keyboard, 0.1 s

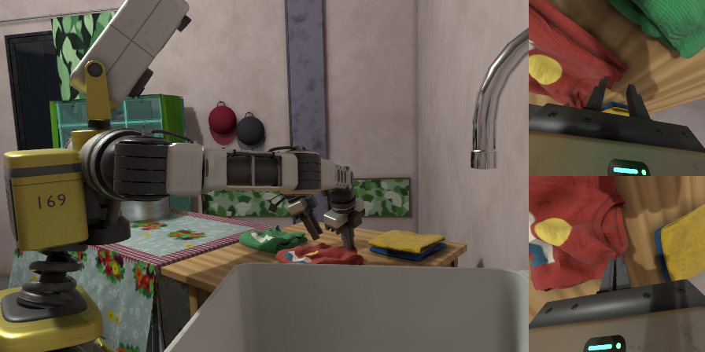R 218 339 1153, 16 92 36, 77 -35 54, 2. L 146 343 1290, 44 90 -6, 34 -10 93, 36. Base. Camera 400, -1 12 99, 100 5 0

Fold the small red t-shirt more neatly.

R> x2 L> d1 f3 w1
